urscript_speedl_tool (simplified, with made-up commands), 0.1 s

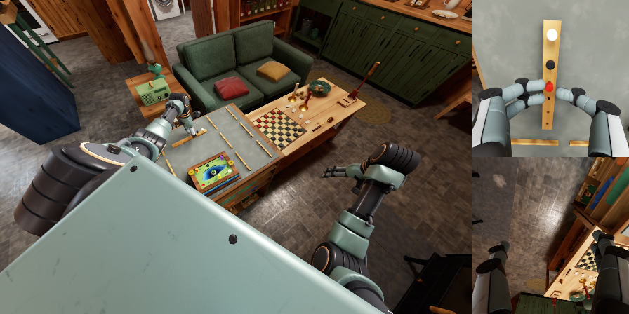R 427 580 242, 8 99 13, -85 0 53, 126, tips 0 -75 146, 12 74 147, -12 74 147. L -260 715 602, 0 100 0, 56 0 -83, 14, tips 0 16 130, 12 -15 131, -12 -15 131. Base. Head 32 58. Camera 757, 0 85 53, 100 0 0

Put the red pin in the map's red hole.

right: speedl(in_tool([0.000, 0.000, 0.000, 0.00, 0.00, 0.00]), a=5)
right: rq_move(0)
right: set_thumb([0.000, 0.000, 0.000])
right: set_index([0.000, 0.000, 0.000])
right: set_middle([0.000, 0.000, 0.000])
left: speedl(in_tool([-0.003, -0.004, 0.033, 0.00, 0.00, 0.00]), a=5)
left: rq_move(227)
left: set_thumb([0.000, 0.000, 0.000])
left: set_index([0.000, 0.000, 0.000])
left: set_middle([0.000, 0.000, 0.000])
set_base([0.000, 0.000, 0.00])
set_head([0.00, 0.00])
